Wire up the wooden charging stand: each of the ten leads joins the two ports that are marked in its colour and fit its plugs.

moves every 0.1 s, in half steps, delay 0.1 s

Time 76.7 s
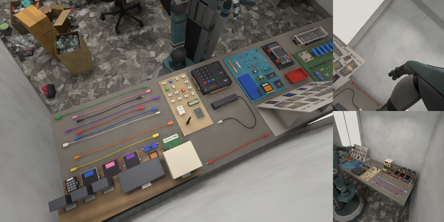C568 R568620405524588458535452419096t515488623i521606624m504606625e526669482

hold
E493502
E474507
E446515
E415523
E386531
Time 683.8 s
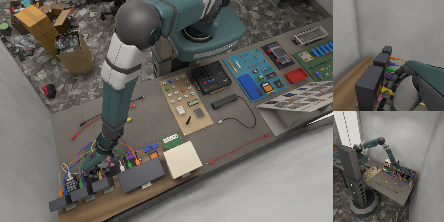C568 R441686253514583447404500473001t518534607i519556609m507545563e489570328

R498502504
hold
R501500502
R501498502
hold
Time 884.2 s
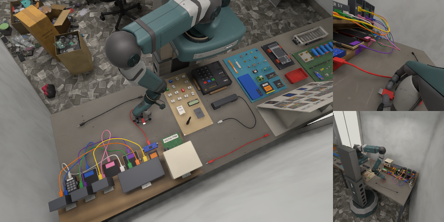C568 R477722323506588454402496480007t517527607i519554609m507544563e476597333

R509504496472518496500
R509504496470516497500
R509504496470514497500
R508502497476510498500
R503502498493502500500
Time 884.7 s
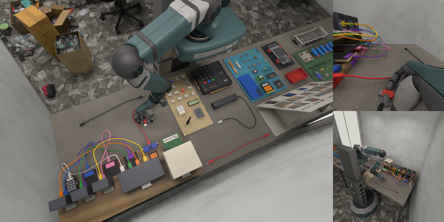C568 R479721321501573431400497496007t517527607i519554609m507544563e477609332

R499502498508494501500
R499500498517490502500
R500500500517490502500
R500500500511494502500
hold
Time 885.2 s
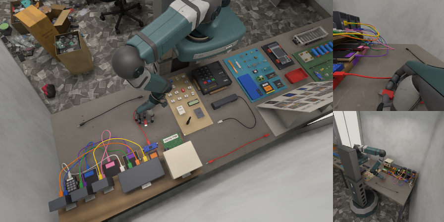C568 R479722321503578438400497491007t518527607i519553609m507544563e477604331

hold
hold
hold
Rt498505497i502488492
Rt499512494i504482487m500500502
Rt500520490i505477480m500500501
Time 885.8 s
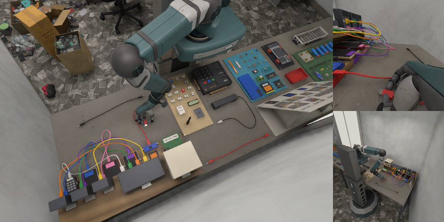C568 R479721321504579438401497490007t518527607i520553609m507544563e477604331

hold
Rt500519488i505475478m500501499
Ri505476478
hold
hold
Rt500514489i505478481m500500499
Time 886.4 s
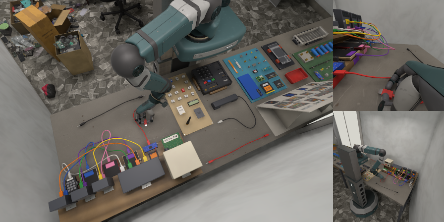C568 R479721321504579438401497490005t517530609i519555610m507545563e477604331

R496506498498500501500t499510492i504481485
R496506498493504500500t499506493i503483487
R497506500484508499500t498504494i503484488
R497506500482510499500t498503495i503485489
R499506498482510499500t498502496i503487491
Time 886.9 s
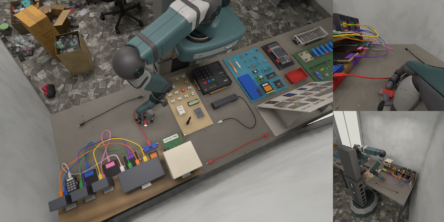C568 R479721321501573432400497495006t518529608i519555610m507545562e477608331

R500504500487506500500t498502497i502488492
R500504500t498502497
R500504500500500500500
R500502500503498500500t498502498i502489493
hold
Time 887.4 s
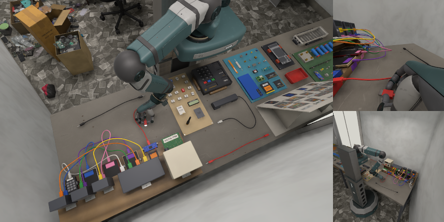C568 R479721321499570428400497498007t517527607i519554609m507545562e477610331

R500502500503500500500t498502498
Ri499491494
Ri499492495
R500502500t500505497i498490493m500500501
Rt501512495i497487490m500499502
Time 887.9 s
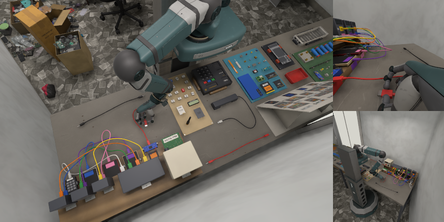C568 R479721321500571429400497497007t515527607i524552608m507545562e477610331

R500502500500500500500t503520490i500480483
Ri503477479
Rt502519488i505475477m500501499
Ri506475478
hold
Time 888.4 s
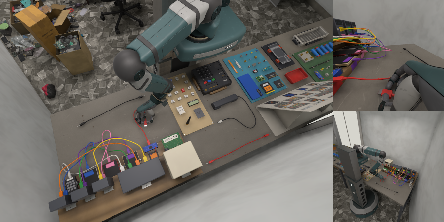C568 R479721321500571429400497497006t517529609i519555610m507545563e477610331

hold
R504480492500498500500
R510454483500494500500
R514436469498490501500
R520428460498486501500
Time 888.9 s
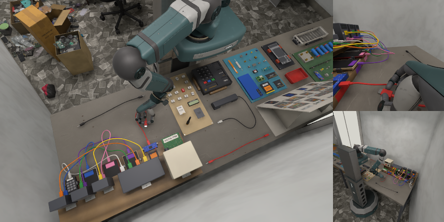C568 R481713317503571429400496493006t518529610i519554610m507545563e479601329

R522428449500484500500
R523430440500484500500
R523432438498482501500
R524436435498482501500
R519450426500484500500
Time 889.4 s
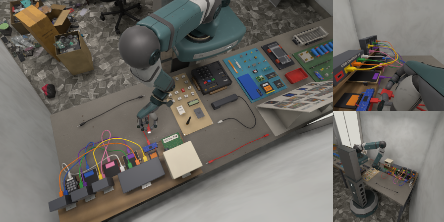C568 R487694302513571430403495478006t518529610i518554610m507545563e491577324

R513466418500484500500
R508486414498486501500t499518486
R503502418498488501500
R506512431500492500500
R506514448500492500500
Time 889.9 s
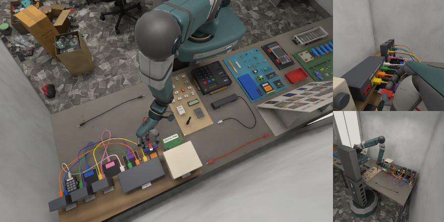C568 R490691280521570432406495466006t518529610i518555610m507545563e501570321

R504508472
hold
R500500500
hold
hold
R502500499504496502500
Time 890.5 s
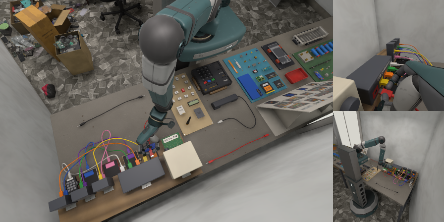C568 R490692277522570432407495464006t518529610i518555610m507545563e502571320

R505500496508494507500
R504500495508492507500
R504502495508492507500
hold
hold
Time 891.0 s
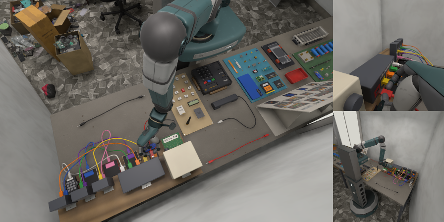C568 R491692276522575438409492459006t518529610i518555610m507545563e503569320

hold
Rt498518486i506475478
R499498498
R500498497
R502498496
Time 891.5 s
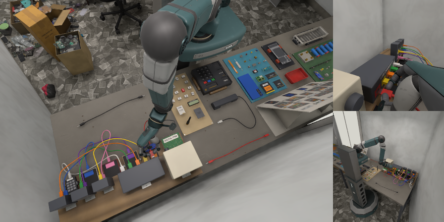C568 R491692276522575438409492459006t517529610i519555610m507545563e503569320

R502500496
R502500496
R502500496500498500500
R502500496
R502500496
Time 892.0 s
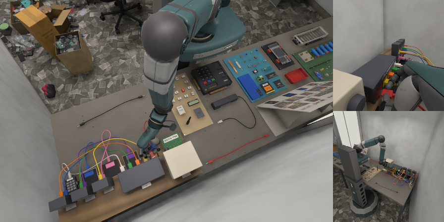C568 R491692275522575438410492458005t515530609i519555611m507545563e504569320

hold
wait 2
R500500497
R499500498
R497500500500500500500
hold
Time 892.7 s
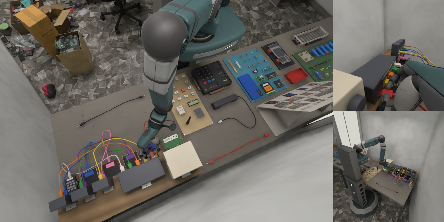C568 R491692275522576438410492458005t515530609i519555611m507545563e503569320

hold
Rt500514489i505477481
R498500501t500511490i505479483
Rt500508491i504481485
R500502500500500500500t500507492i504482486
Rt499506493i504483487
R501500502t499505494
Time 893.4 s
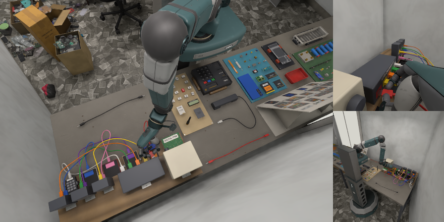C568 R491692275522576438409492458005t515530609i518555611m507545563e503569320

Rt499504494i503484488
hold
Ri503485489
Ri502486490
Rt499504496
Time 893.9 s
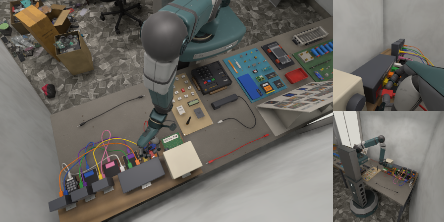C568 R491692275522576438409492458006t515529608i519555610m507545563e503569320

hold
R498498501
hold
R500496503
R501496502
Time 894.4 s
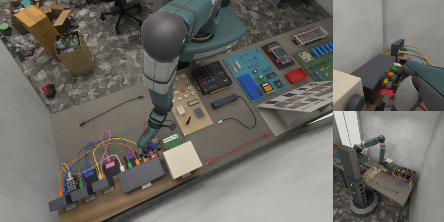C568 R491692275522576438409492458006t515529608i519554610m507545563e503568320

R502498499
R502500496
R502500496
R502500496t500504496
R505500496
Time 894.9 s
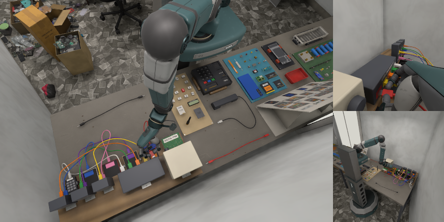C568 R491692275522576438409493458006t515528608i519554610m507545563e504568320

R505500496500498500500
hold
hold
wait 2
R500500500
R498500501498500501500
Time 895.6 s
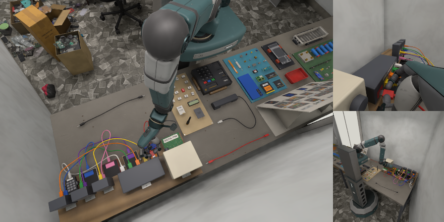C568 R492691275523576439410492458006t514528607i520554610m507545563e504568320

R497502502500502500500
R496504501
R496504501
R497502500t502504497
hold
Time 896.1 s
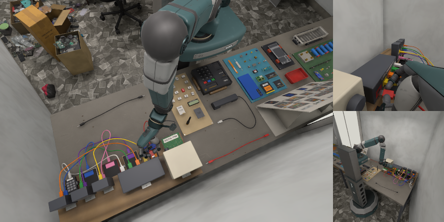C568 R491692275522576438409493458006t514528607i520554610m507545563e503569320

hold
R500500500
hold
hold
R497500500500502497500
